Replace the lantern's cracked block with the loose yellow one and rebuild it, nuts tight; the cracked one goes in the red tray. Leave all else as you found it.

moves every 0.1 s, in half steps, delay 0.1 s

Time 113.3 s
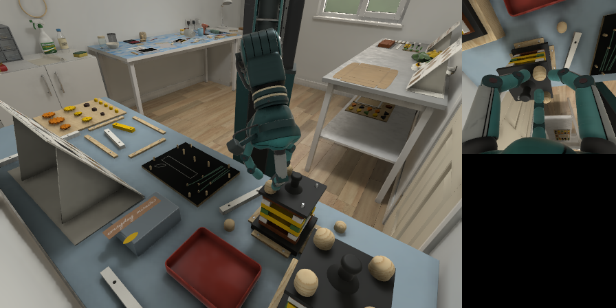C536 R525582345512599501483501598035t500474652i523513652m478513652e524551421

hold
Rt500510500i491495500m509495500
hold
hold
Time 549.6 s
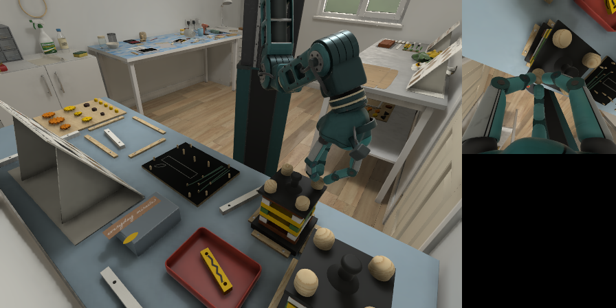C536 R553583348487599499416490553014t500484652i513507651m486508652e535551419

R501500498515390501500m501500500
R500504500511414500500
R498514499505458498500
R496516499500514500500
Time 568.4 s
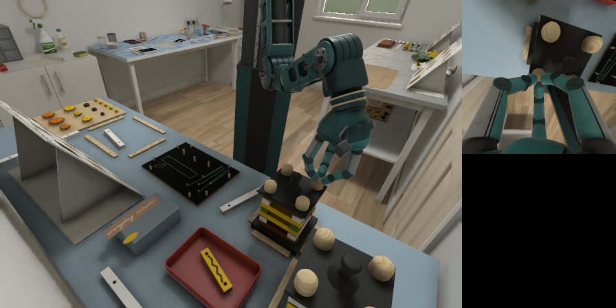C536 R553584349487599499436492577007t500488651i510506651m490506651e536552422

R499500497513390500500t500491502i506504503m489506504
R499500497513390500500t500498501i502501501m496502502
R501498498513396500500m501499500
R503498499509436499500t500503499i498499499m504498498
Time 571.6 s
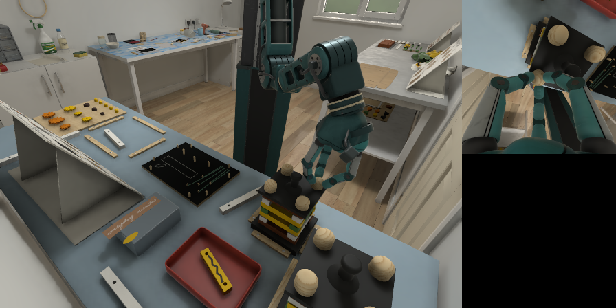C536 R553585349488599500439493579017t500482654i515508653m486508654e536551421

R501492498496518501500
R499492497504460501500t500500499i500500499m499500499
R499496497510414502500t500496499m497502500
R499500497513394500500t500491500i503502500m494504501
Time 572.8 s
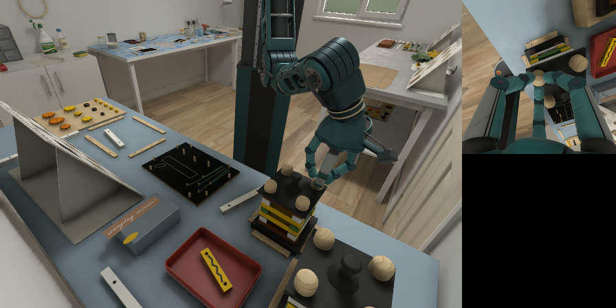C536 R553585348488599499401488508018t500483653i515509652m485509653e534546411

R498508499488614498500t500503500i498499501m505497499
R498508499485614499500t500505499i496498501m506497499
R498508499485606499500i495497500m507496498
R501500498489568500500t500506497i495497498m507496497
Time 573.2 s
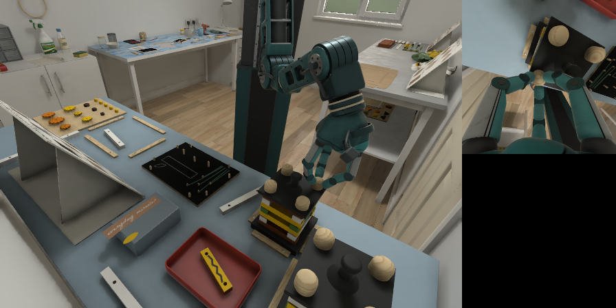C536 R553585348488599500439493579017t500483654i515508654m486508653e536551421

R501492498496518501500
R501492498504460501500
R499496497510414502500t500497501i501500498m498501500
R499500497513394500500t500494502i504502498m495503500
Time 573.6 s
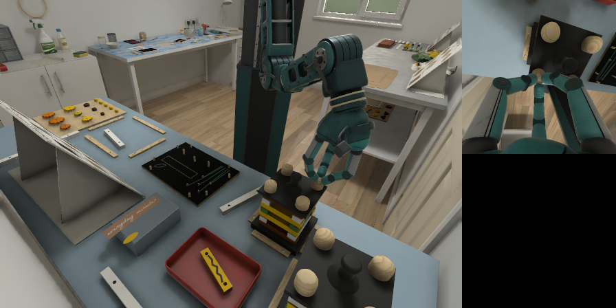C536 R553584349488599499436492577008t500488651i511506652m489506652e536552422

R499500497513390500500t500496502i505503500m492505501
R501500498513390500500t500499500i502501501m496502501
R501498498513396500500m500500501
R501498498509434499500i499499501m503498500
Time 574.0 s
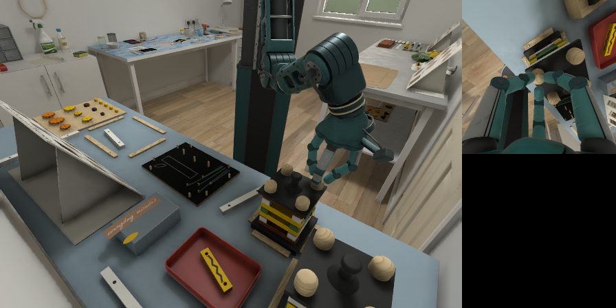C536 R553584348487599498401487505019t500484653i515509652m483510653e535548413

hold
hold
hold
hold
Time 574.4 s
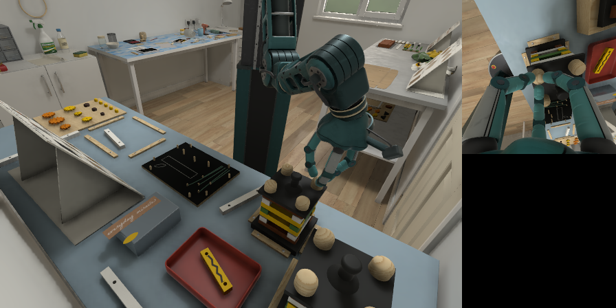C536 R553584348488599499402488485016t500484652i514508653m486508653e535545409

R500510500500500500500
R498518499500508500500
R498516499494546500500
R497510501489588500500t500501501m502499500
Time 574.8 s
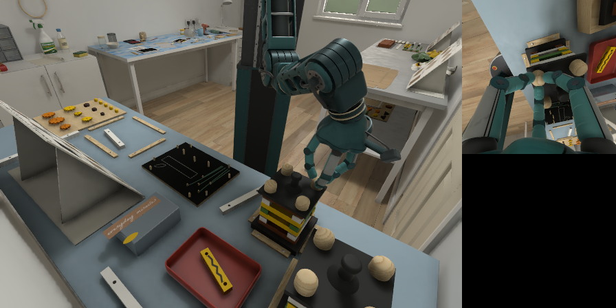C536 R553585348488599499401488488017t500483652i514508653m485509653e535545409

R497508501487608500500t500502500m504498499
R498508499485612499500t500504500i498499499m506497499
R498508499485612499500t500506499i497498499m507496498
R500506500485604499500t500508497m508495497
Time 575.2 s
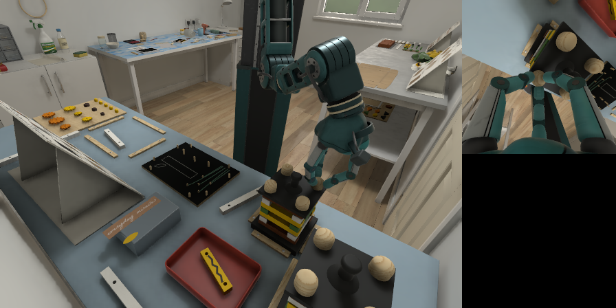C536 R553585348488599499425491565018t500482654i515508653m485509653e535550419

R500498500491566501500t500509496i496497498m509495496
R501490498497518501500
R501492498504458501500t500500499i499500499m500500499
R498498499510414502500t500494501m497502500
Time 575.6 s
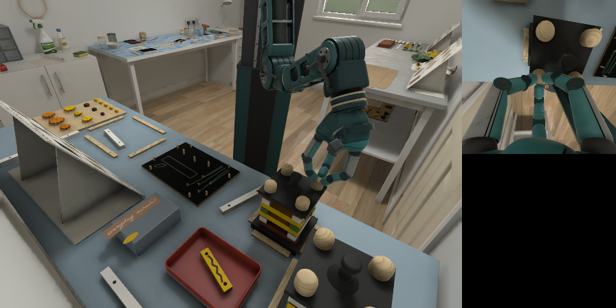C536 R553584348488599499454495588010t500488652i512507652m488507652e537552423

R496500499513394500500t500493502i502501501m494504501
R498498499513388500500t500498501m496502501
R501498498513388500500m500500501
R503502499513396500500m502499500
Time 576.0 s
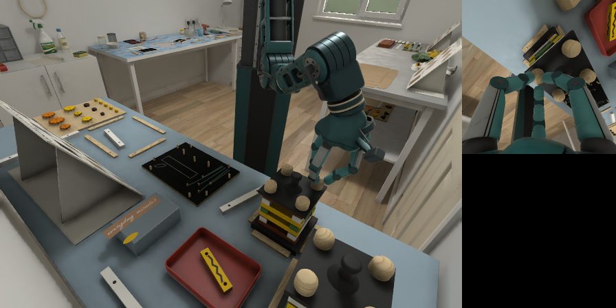C536 R552584348487599498404488525017t500483653i514508652m484509652e535549416

R501510498509436499500
R498516499504486499500
R496512501496544501500
R497510501489588500500t500501500m503498500
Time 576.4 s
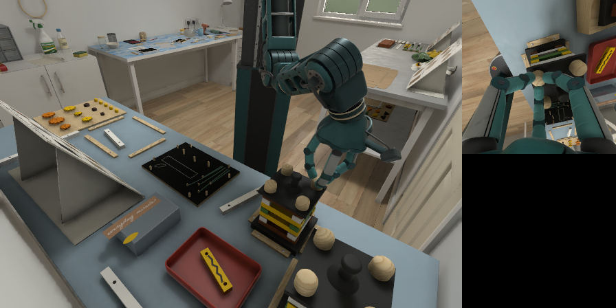C536 R553585348488599499401488491017t500484653i514508652m485509653e535545409

R497510501488608498500m504498499
R498510499488614498500t500502499m505497499
R498510499487614500500t500503499m506497499
R498508499485606499500t500504499i498499500m507496499
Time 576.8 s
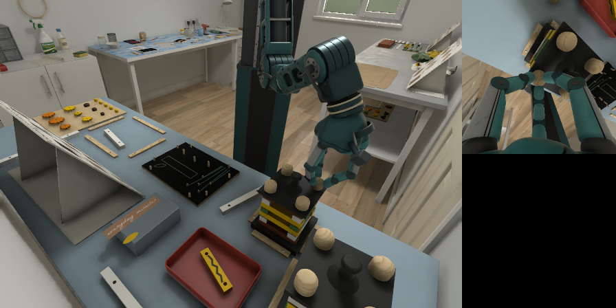C536 R553585348488599500424491565017t500483653i514508653m485508653e535550419

R501498498489566500500m507496498
R501492498496518501500
R501492496504460501500t500501499i499499499m499501499
R499496497510414502500m497502499
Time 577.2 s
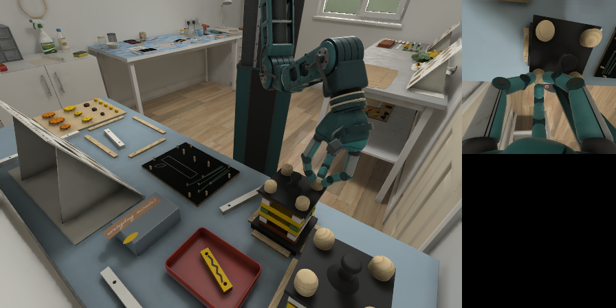C536 R553584349488599499450495586012t500486652i513508653m488507653e537552423

R499498497512394502500t500497500m494503498
R500500500513390500500t500499500m497502499
R500500500513390500500m500500501
R501500498513396500500
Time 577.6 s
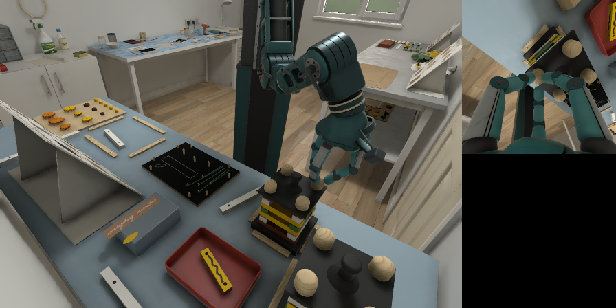C536 R553584349487599499404488525017t500484652i513508652m484509651e535549416

R499508497509436499500i501500500m502499501
R496516499503484499500
R497514501496542499500
R497510501492590499500t500500501m503499500
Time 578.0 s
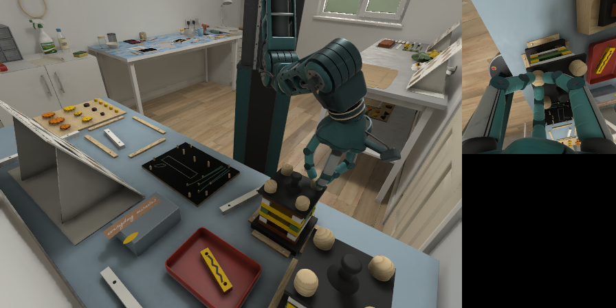C536 R553585348488599498401488491017t500484652i514508652m485509653e535546409

R498510499487610500500i500500501m504498500
R498508499485612499500t500501502i499499501m505497499
R498510499485612499500i498499500m506496498
R498508499487606500500t500503501i497498499m507496497
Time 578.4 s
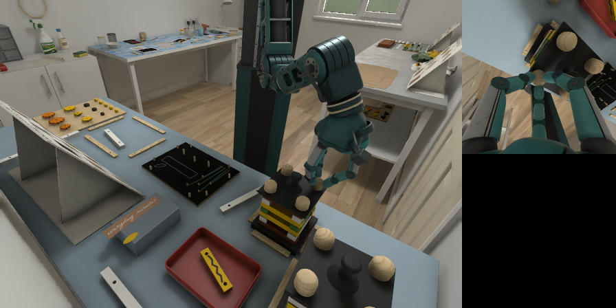C536 R553585348488599499424492564017t500483653i515509654m485508653e535550419

R501500498491568501500t500503499i496498498m507496496
R501492498496520501500
R501494498504460501500t500501497i499500499m499500500
R499496497510414502500t500500496i500500499m497502501
